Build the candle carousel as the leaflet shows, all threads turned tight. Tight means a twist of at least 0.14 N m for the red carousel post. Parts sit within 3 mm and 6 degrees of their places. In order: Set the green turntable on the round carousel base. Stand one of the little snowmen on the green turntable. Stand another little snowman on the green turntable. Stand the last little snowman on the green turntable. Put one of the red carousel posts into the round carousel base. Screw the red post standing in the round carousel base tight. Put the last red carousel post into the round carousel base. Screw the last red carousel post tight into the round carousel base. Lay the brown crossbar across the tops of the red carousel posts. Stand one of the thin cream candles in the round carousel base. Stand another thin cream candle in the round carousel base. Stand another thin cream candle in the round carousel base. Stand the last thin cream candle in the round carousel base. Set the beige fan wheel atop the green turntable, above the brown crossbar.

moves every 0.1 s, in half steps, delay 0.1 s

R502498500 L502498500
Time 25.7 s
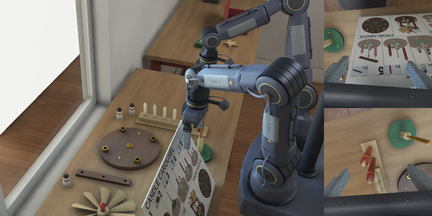C535 R548719593500600500458500409110e618625596 L531714512500600500458500409110e572622453

L513496494
L532494486
L553490475
L565488469
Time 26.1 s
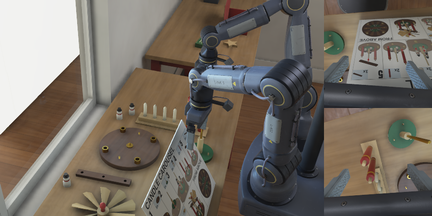C535 R548719593500600500458500409110e618625596 L535713510500600500458500409110e574622451

L561488470
L550492477
L529496488
L513498494
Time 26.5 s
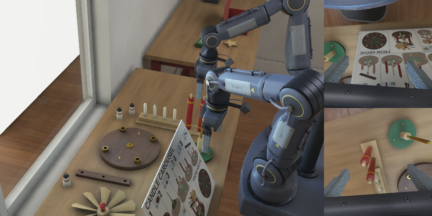C535 R548719593500600500458500409110e618625596 L546711505500600500458500409110e583624443

hold
hold
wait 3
L504498498
hold
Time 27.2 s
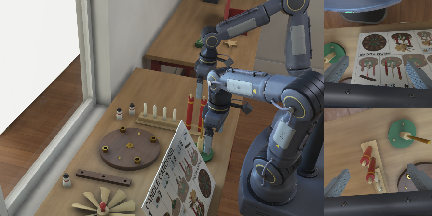C535 R548719593500600500458500409110e617625596 L547711504500600500458500409110e584624442

L504498499
hold
L502498500
B501499501
B505493504
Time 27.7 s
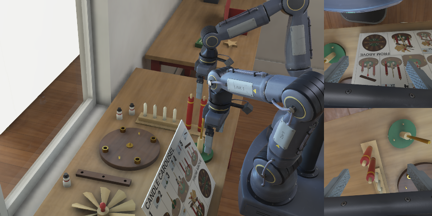C535 R548719593500600500458500409110e617625596 L547711504500600500458500409110e584624442

B512482509
B520469515
R501502506 B528458521
B533452524
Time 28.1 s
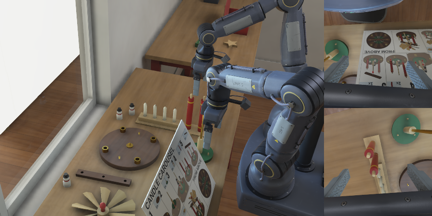C535 R544719600500600500461500408110e614625604 L546711512500600500461500408110e585624449

B535449526
B535449527
B532454524
B528460521
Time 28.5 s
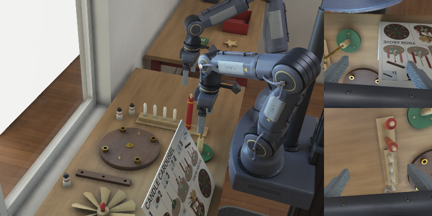C535 R533719620500600500468500405110e603625627 L541711532500600500468500405110e586624470

B520470515
B511482509
hold
hold
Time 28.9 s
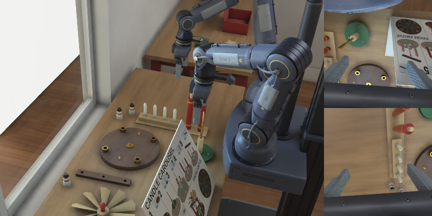C535 R526719630500600500471500404110e595625642 L539711542500600500471500404110e585624484

hold
hold
hold
hold
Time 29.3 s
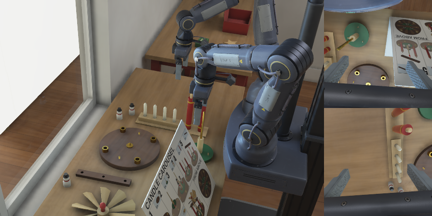C535 R527719629500600500471500404110e595625642 L539711541500600500471500404110e585624484

hold
R516498518 L508506518500494500460
R529498542 L513514538500488500460
R543498567 L521520560500482500460
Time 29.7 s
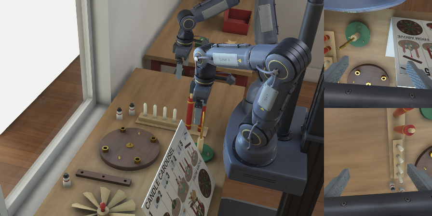C535 R528719631500600500471500404110e596625642 L539712543500600500474500403110e584624485

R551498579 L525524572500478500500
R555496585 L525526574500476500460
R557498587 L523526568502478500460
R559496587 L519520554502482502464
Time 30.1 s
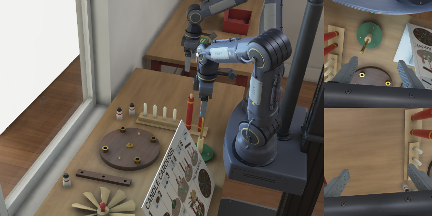C535 R538719648500600500471500404110e606624644 L544717558500600499489499401069e573622494

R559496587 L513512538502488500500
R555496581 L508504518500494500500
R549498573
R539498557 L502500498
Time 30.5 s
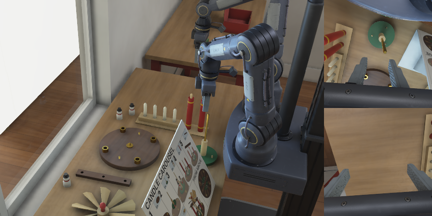C535 R550718666500600500471500404110e615623644 L546719565500600499497499400040e567621501

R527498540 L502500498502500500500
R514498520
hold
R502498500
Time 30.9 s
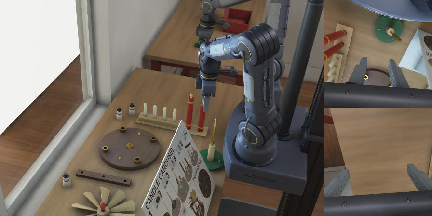C535 R554718673500600500471500404110e617623644 L546720565500600500497500400040e567621501

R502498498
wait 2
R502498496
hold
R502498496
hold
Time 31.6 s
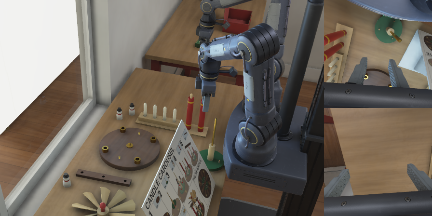C535 R555718673500600500471500404110e618623644 L546720565500600500497500400040e567621501

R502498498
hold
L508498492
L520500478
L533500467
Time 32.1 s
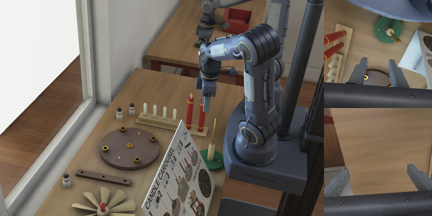C535 R555718673500600500471500404110e618623644 L547719564500600500497500400040e567621500

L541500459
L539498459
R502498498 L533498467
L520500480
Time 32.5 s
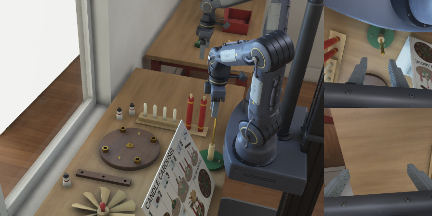C535 R555718673500600500471500404110e618623644 L554719556500600500497500400040e575622492

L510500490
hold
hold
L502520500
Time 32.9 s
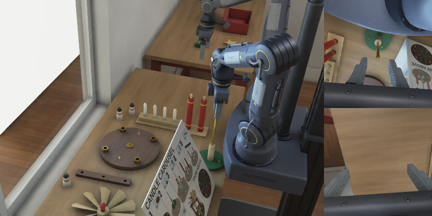C535 R555718673500600500471500404110e618623644 L556720555500600500497500400040e578623490

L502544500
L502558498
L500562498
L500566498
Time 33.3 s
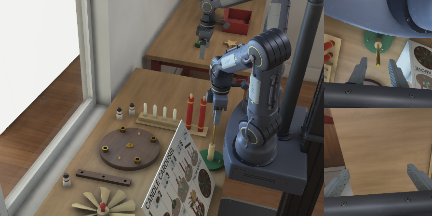C535 R555718673500600500471500404110e618623644 L556729555500600500497500400040e573622494

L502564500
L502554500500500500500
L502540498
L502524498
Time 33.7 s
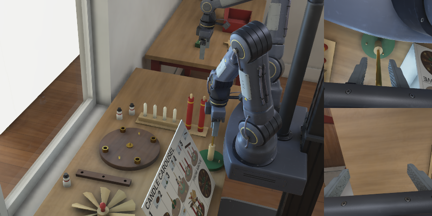C535 R555718673500600500471500404110e618623644 L556741555500600500497500400040e563622505

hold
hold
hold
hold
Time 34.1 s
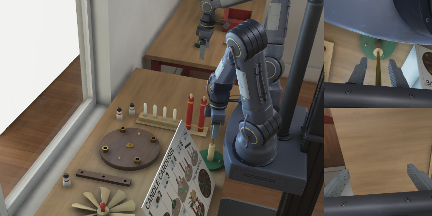C535 R555718673500600500471500404110e618623644 L556743555500600500497500400040e560622508

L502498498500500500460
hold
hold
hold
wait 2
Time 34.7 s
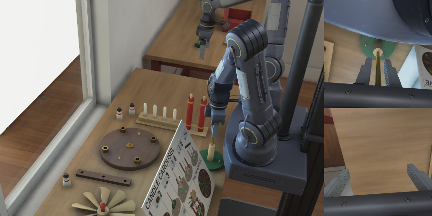C535 R555718673500600500471500404110e618623644 L556743555500600500497500400016e560622508

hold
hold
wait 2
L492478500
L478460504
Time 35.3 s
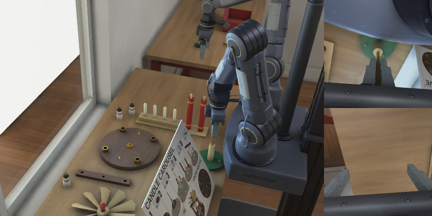C535 R555718673500600500471500404110e618623644 L556743555500600500497500400008e561622508

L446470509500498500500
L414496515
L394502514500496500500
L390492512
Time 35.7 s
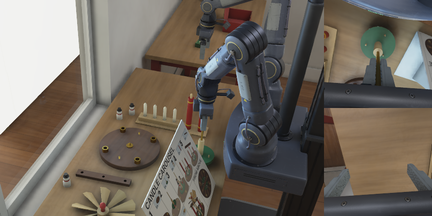C535 R555718673500600500471500404110e618623644 L543739557501600499498500400008e560623506

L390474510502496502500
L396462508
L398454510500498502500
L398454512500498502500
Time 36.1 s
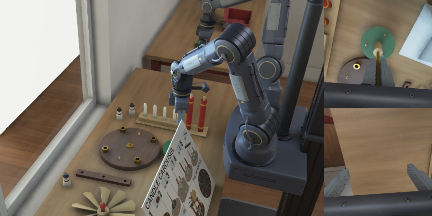C535 R555718673500600500471500404110e618623644 L520733559501600500500500400008e553625507

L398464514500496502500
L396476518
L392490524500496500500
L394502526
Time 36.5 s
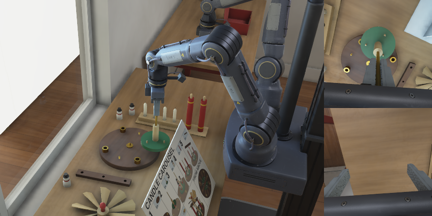C535 R555718673500600500471500404110e618623644 L498727563501600499502499400008e545629511

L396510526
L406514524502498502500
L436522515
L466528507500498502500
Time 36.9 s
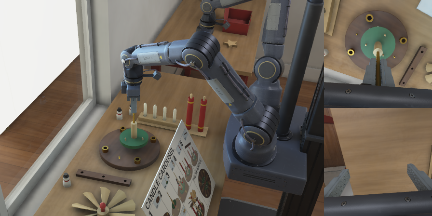C535 R555718673500600500471500404110e618623644 L477729568501600500505500400008e531638520

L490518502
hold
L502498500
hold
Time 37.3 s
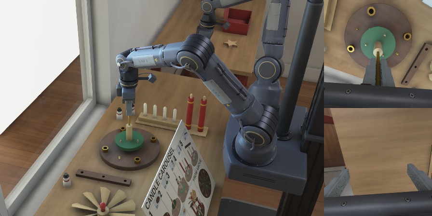C535 R555718673500600500471500404110e618623644 L474733569500600500505500400008e528641522

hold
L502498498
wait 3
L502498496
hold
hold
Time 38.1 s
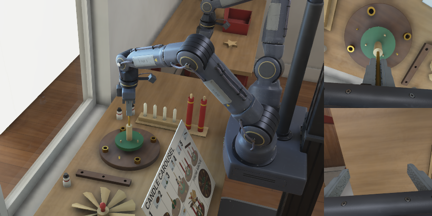C535 R555718673500600500471500404110e618623644 L474733569500600500505500400008e528641522

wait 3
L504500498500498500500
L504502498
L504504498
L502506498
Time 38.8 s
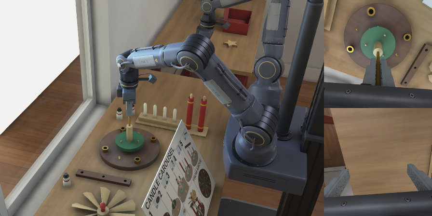C535 R555718673500600500471500404110e618623644 L475734569500600500506500400008e528641522

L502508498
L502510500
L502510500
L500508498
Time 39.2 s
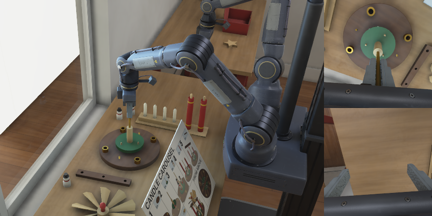C535 R555718673500600500471500404110e618623644 L475736569500600500506500400008e527642523

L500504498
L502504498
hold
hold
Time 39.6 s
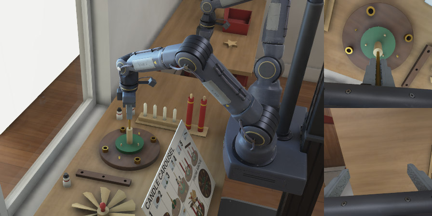C535 R555718673500600500471500404110e618623644 L475737569501600500506500400008e527642523

L502500498500500500533
hold
hold
hold
hold
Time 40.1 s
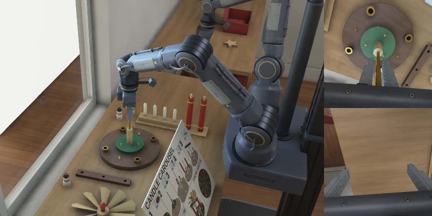C535 R555718673500600500471500404110e618623644 L475737569500600500506500400023e527642523

hold
hold
hold
L496476498502500502504
L486456494502502502500
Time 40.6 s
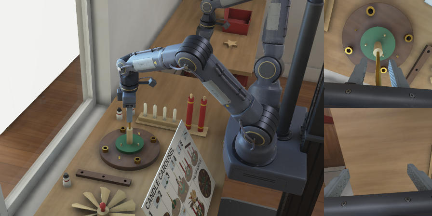C535 R555718673500600500471500404110e618623644 L475737569501600499506499400041e527642523

L456464481500510506500
L425490465500518510500
L407512450500522512500e464538481
L409522444502524512500
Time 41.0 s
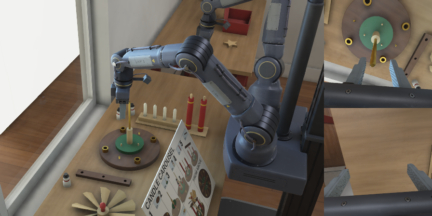C535 R555718673500600500471500404110e618623644 L466732565496600500499500400045e526643521

L415530437502524514500
L425534431502524514500
L431538427502522514500
L435538425504522514500
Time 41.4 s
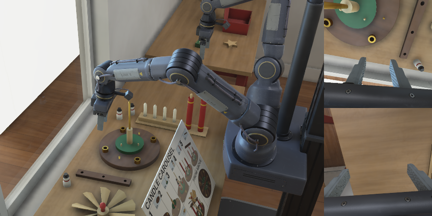C535 R555718673500600500471500404110e618623644 L448738552488599502482500402045e519651515

L437540423504522512500
L437540423504522512500
L439544423504522512500
L441546423506524514500
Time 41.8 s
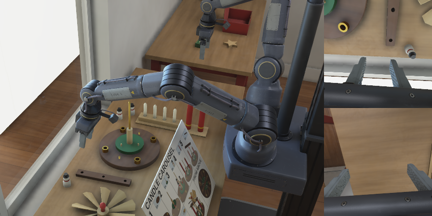C535 R555718673500600500471500404110e618623644 L434746537481598507467500406045e514660507

L447544427506522512500
L453544427506520512500
L465534443504516508500
L479522462504512506500
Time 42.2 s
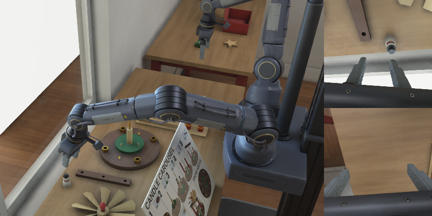C535 R555718673500600500471500404110e618623644 L422756521474596515452501412045e510672497

L490510484502506504500
hold
hold
hold
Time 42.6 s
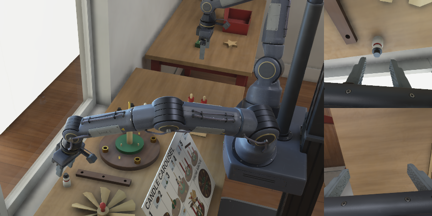C535 R555718673500600500471500404110e618623644 L419760516473595518447501415045e509678494

hold
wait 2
L502496502
hold
hold
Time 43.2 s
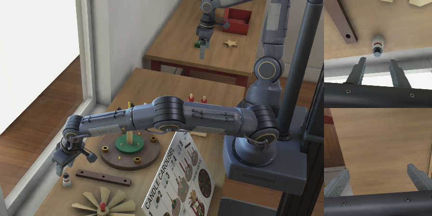C535 R555718673500600500471500404110e618623644 L419759516473595518447501415045e509677494

hold
L502474500
L502456500500502500500
L504470500500514500500
L506506500500528500500
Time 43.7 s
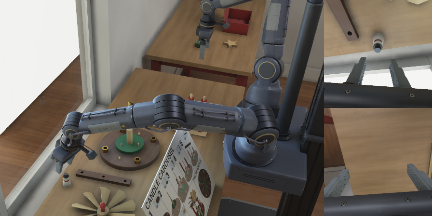C535 R555718673500600500471500404110e618623644 L419755516473595518447500415045e509675495

L506524498500530500500
L504524498500528500500
L506518500500520500500
L504512500500514502500
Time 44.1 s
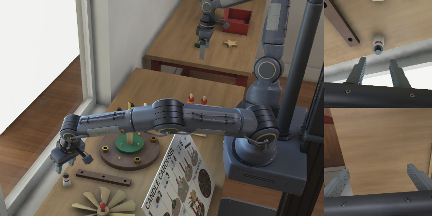C535 R555718673500600500471500404110e618623644 L420758516477595522432501427045e508680493

hold
L502500500
hold
hold
L502482500
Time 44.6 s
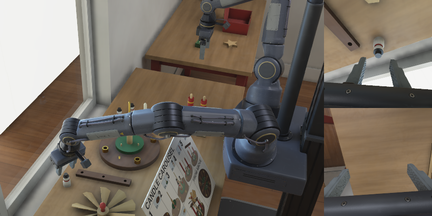C535 R555718673500600500471500404110e618623644 L420759517478594524427500431045e508681493

L502468500
L502476500
L504500500
L502518500498500498500
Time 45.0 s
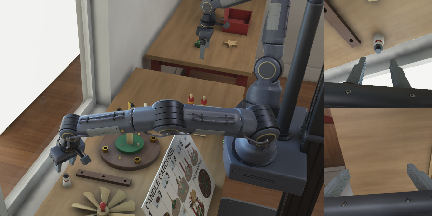C535 R555718673500600500471500404110e618623644 L420755516477594524427500431045e509679493

L502524500
L502516502
hold
hold
